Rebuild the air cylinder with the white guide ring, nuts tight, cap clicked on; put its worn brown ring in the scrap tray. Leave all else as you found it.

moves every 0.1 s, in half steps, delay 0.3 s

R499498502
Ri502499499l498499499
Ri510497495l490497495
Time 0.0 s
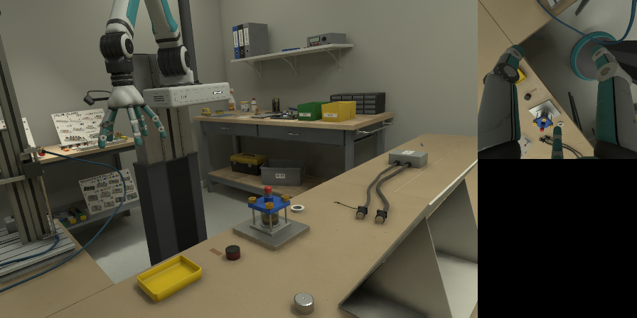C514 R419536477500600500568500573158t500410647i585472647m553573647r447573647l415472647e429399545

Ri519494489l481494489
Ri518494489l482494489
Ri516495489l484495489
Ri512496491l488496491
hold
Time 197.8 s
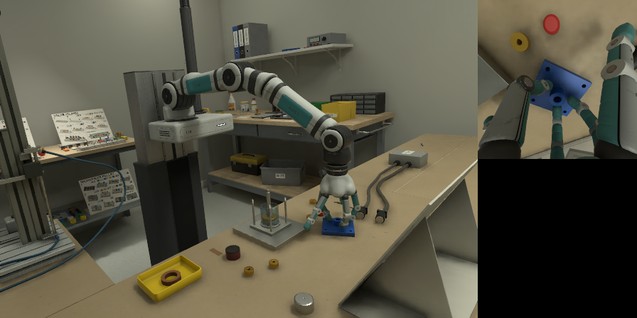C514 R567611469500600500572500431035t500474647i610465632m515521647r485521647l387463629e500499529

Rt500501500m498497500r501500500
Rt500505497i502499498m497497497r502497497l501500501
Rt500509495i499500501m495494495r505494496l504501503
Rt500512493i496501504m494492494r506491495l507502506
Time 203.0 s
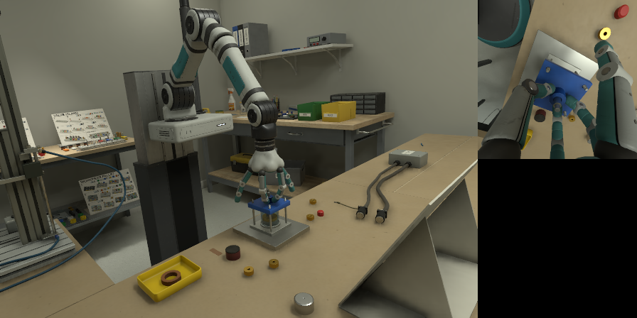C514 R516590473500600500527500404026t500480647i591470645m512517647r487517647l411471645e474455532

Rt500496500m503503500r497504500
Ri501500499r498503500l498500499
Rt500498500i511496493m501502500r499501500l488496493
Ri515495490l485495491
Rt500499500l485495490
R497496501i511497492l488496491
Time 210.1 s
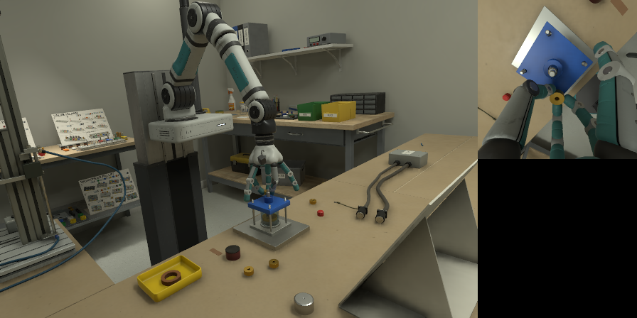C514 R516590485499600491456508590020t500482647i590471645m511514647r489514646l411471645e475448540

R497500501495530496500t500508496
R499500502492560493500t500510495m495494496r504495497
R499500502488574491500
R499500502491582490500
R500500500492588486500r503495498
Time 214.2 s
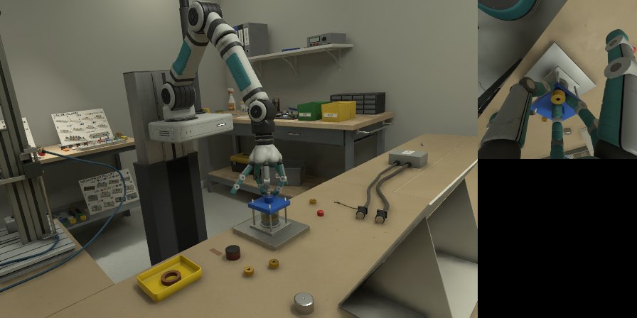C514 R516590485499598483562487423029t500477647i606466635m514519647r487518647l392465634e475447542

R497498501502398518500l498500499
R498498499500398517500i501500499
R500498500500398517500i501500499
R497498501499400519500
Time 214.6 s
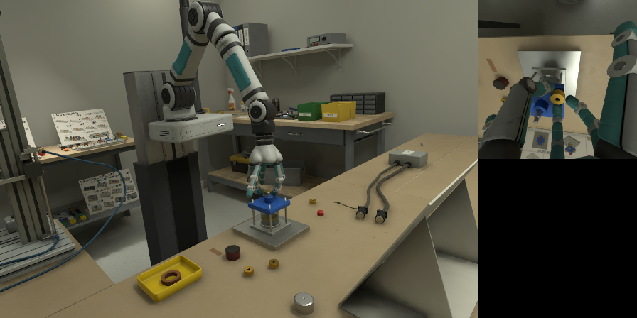C514 R516590485499598483597497478029t500477647i611464630m514519647r487518647l389464630e475447542

R497498501499400519500
R497498501502398518500
R498498499502398518500
R498498499500400517500m499500500r500499500
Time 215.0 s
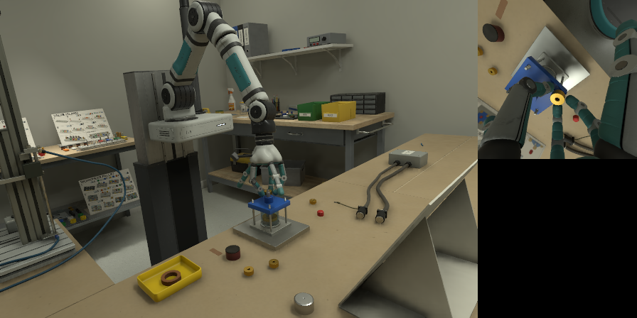C514 R516590485499598483585510552029t500477647i612463629m514519647r487518647l387464629e475447542

R499498502500400517500t500504500m497497500r502496500
R499498502502398518500t500505500m497496500r503495500
R497500501501414515500t500505500m497495500r504495500
R496500499499454508500t500505500m497495500r501499499
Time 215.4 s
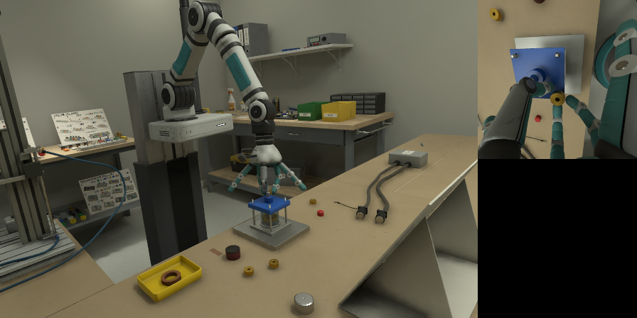C514 R516590485499598483514517597029t500477647i613463629m514519647r487518647l387464629e475447542

Rt500502499m499497499r503497498
Rt500505496i497501503m497495496r505495496l503501503
Rt500508495i495502505m496492495r507492495l506502505
R498498499501516496500t500509495i494502505
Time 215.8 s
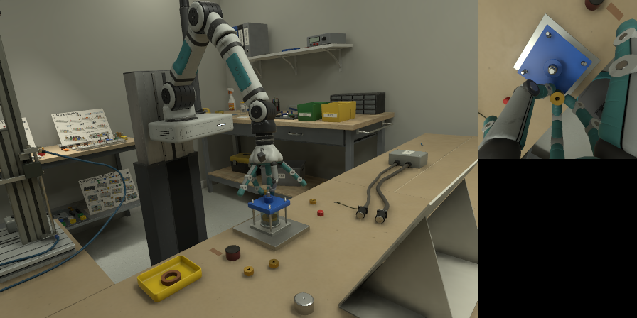C514 R516590485499598482456515589022t500481647i613463629m511516648r488515648l387464629e475447542

R497498501500554489500t500508496i494502505l506502505
R496498500497588484500i494502505m496493496r506493496l506502505
R496498500498600482500i494502505m495494496l506502505
R497498501501602481500i494502504l506502504
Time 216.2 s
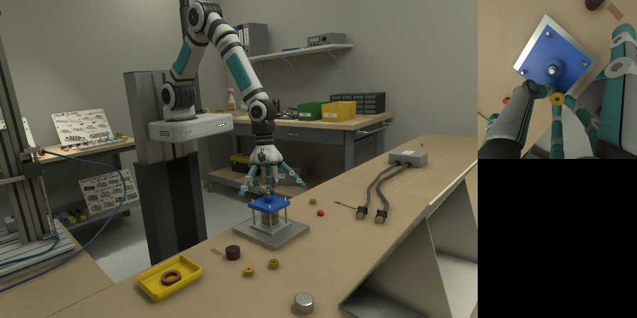C514 R516590485499598483457515589021t500482646i610464632m510515647r488514647l391465633e475447542

R496498500501602481500i494502504r505492496l506502504
R496498500498602482500i494502504l505501503
R497498501498602482500i494502504l506501503
R498498499498600482500
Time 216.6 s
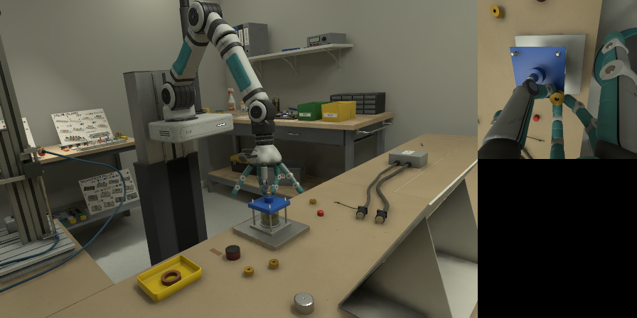C514 R516590485499599483530517594020t500482646i601467639m511515646r490515647l399467639e475447542

R497498501500600483500i498501501l504501502
R497498501501602481500r504492495l504502502
R497498501499602480500
R497498501498602482500i498500501r504491495l503501502
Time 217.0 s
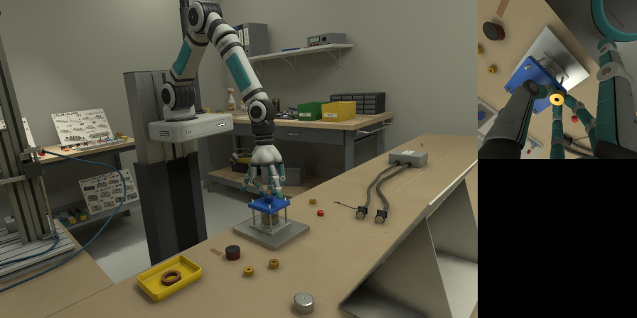C514 R516590485499598482588509546020t500483646i595469643m511515646r490515647l406469643e475447542

R498498499498602482500
R498498499499602480500
R498498499499600480500
R498498499499600480500t500506497m493494496l499500499
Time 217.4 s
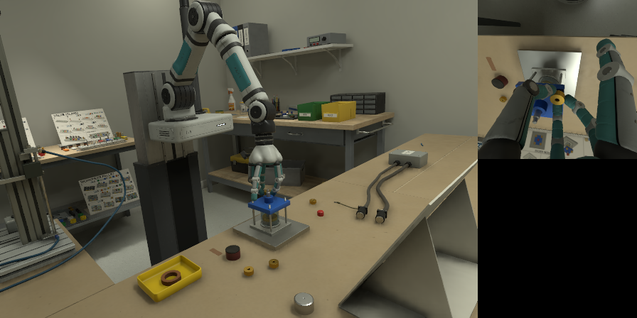C514 R516590485499598483596496471020t500483646i594470643m511515647r489515647l409471645e475447542

R498498499498602482500
R498498499498602482500
R498498499499602480500l501500500
R498498499499602480500
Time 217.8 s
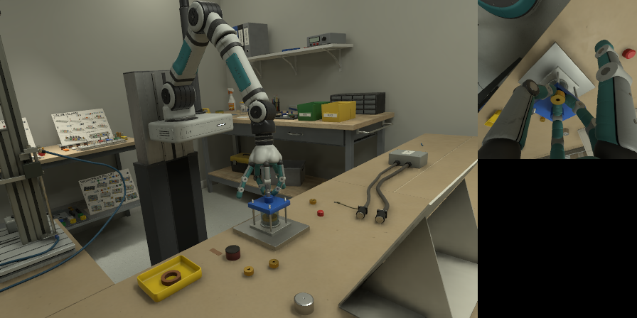C514 R516590485499598483548485414020t500483645i592470644m512515647r489515647l410471645e475447542

R498498499498600482500
R498498499498600482500
R496498499498602482500t500504498m496496497r503495497
R496498499498602482500t500501500m500499500r501499500
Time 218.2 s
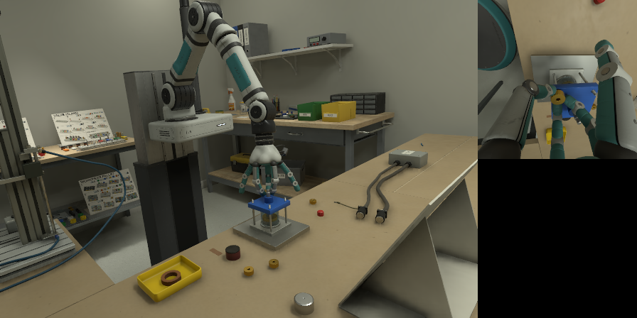C514 R516590485499599483472483405020t500483645i592470644m511516647r489515647l411471645e475447542

R498500499497588484500t500500499m501501500r500501500
R498500499500516496500t500500499r499501500
R497500501500440511500t500500499m501501500r499501500
R497498501500406517500t500499500m501502500r499501500
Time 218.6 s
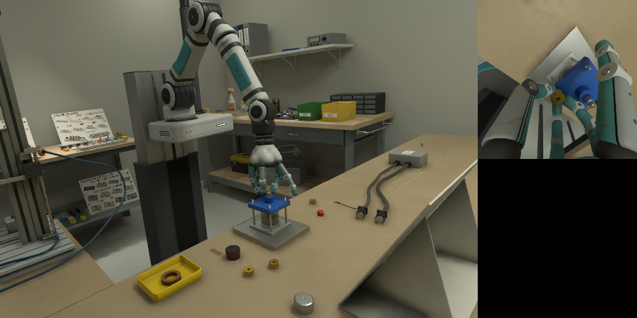C514 R516590485499599483413491451021t500482646i592470644m510516647r489514647l411471645e475447542

R497498501500398517500t500498500m502503500r499503500
R496498499502398518500t500498500r499502500
R496498500502398518500
R497498501502398518500i501500499r499501500l498500499
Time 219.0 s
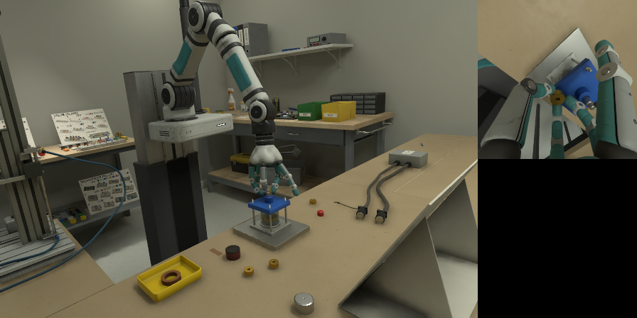C514 R516590485499598483427487433024t500480646i592470644m511517647r488516647l411471645e475447542

R499498502500400517500i509497495l490497495
R500500500500400517500i513496492l484495491
R498498499500398517500t500499501i515495489m500499500l485495490
R497498501501398520500i510497492r500500499l489496491
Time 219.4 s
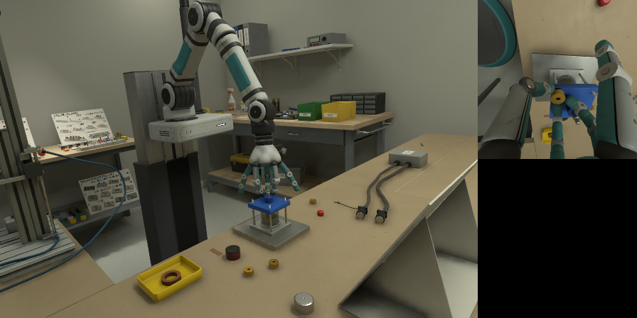C514 R516590485499599483497483402029t500478646i592470644m513519647r487518647l411471645e475447542

R497498501501398520500i507498494l492497493
R498500499502398518500i506498495
R498498499500400517500l496499497
R497498501500400517500i503499497
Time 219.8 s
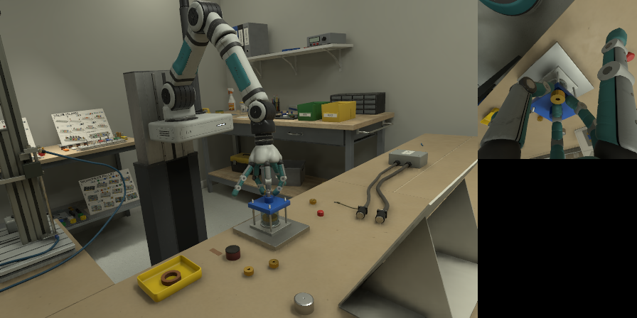C514 R516590485499598483568488428029t500477646i606465635m513519647r487518647l394466635e475447542

R497498501502398518500l498500499
R498498499502398518500
R498498499500400517500i501500499
R497498501500400517500
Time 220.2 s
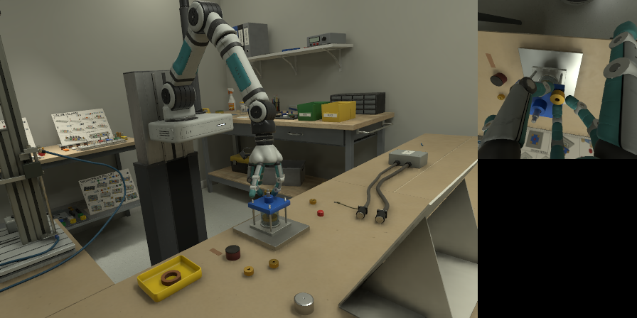C514 R516590485499598482600500495029t500477647i611464631m513519647r487518646l388463630e475447542

R497498501500398517500
R497498501500398517500
R497498501499400519500
R497498501501400520500t500502500m499498500r501499500
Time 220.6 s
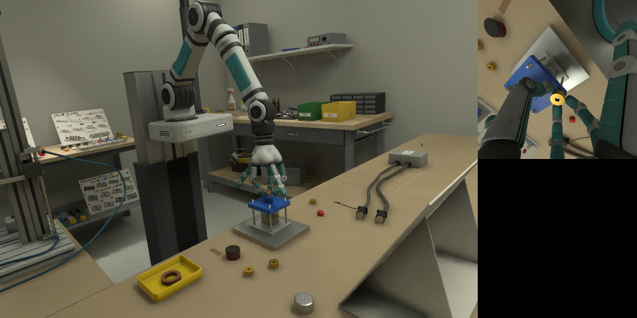C514 R516590485499598483575512565029t500477647i612464630m513519647r487518646l388464630e475447542

R498500499502398518500t500505500m497495500r503496500
R498500499500400517500t500505500
R498498499500430511500t500505500m496495499r503496500
R497498501500470504500t500501499m499498499r501499499
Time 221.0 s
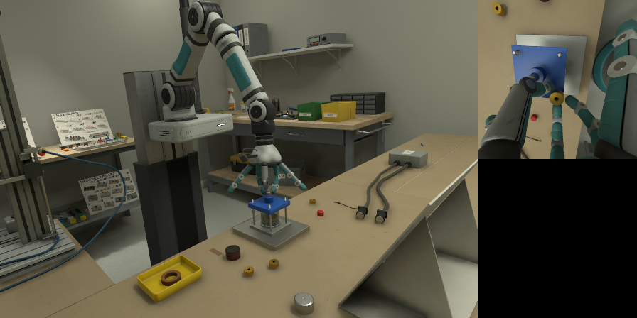C514 R516590485499598483507517598029t500478647i613464629m513518647r487518646l388464630e475447542

Rt500504497i498500501m498495497r503497498l500500499
Rt500508495i494502505m497493496r505495496l503501502
Rt500509495i494502505m496492496r506494496l506502505
R498496499500530496500i494502505l506502505
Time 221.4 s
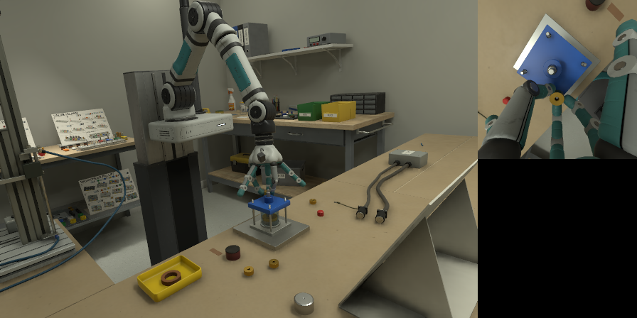C514 R516590485499598483456515588022t500481647i613464629m510516648r488515647l388464630e475447542

R498496499499572487500i494502505r505495497l504501503
R498498499498596482500i494502504l502500502
R497496501498600482500i494502504r503494497l501500501
R498496499500602483500i494502504
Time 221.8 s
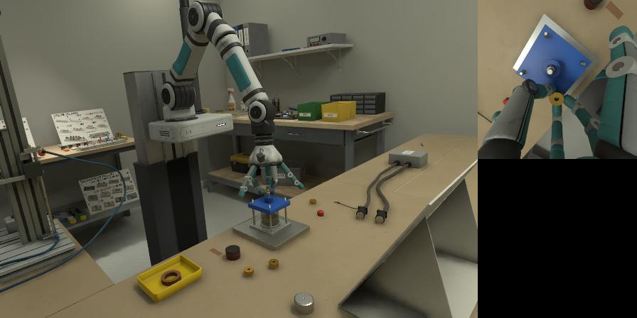C514 R516590485499598483464516592020t500482646i607465634m510514647r489515646l397467638e475447542

R498498499499602480500i493502504l501500501
R498498499499602480500i493502504
R498496499498602482500t500508496i493502504
R498498499498602482500i495502503m492496496
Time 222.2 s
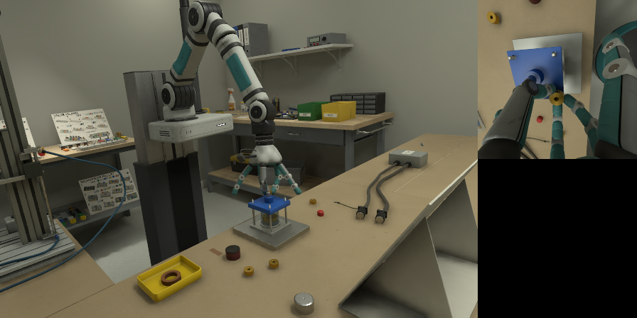C514 R516590485499599483537516591020t500482646i599468639m511514647r489515646l400467640e475447542

R498498499498600482500
R498498499499600480500i497501501m490497496r504493496
R498498499499602480500
R498498499498602482500
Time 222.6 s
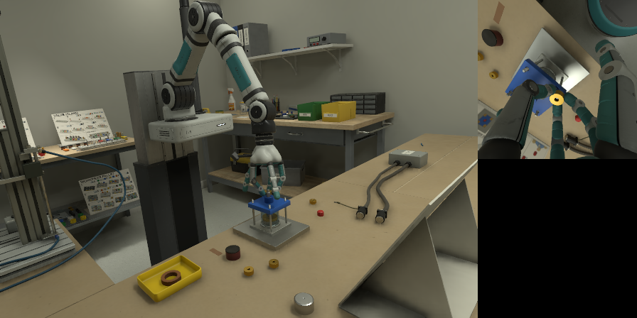C514 R516590485499598483592508539020t500483646i592470644m513512647r489516647l402468641e475447542

R499498497498602482500
R499496497499602480500t500505498m490496496
R497496497499602480500
R497498497498602482500m487498495r506492495
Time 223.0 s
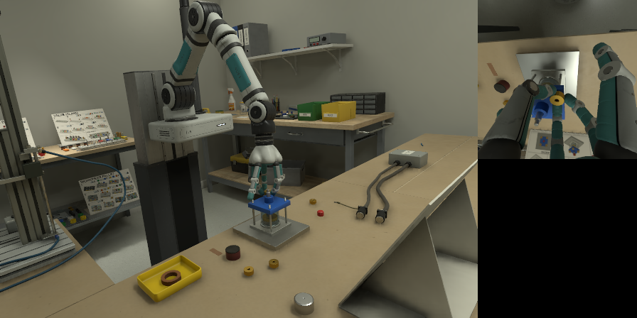C514 R516590486499598483593495464020t500484645i588471645m512513647r488516647l402468641e475447542

R496498499498600482500
R496498499499600480500
R494498498499602480500
R494498498498602482500
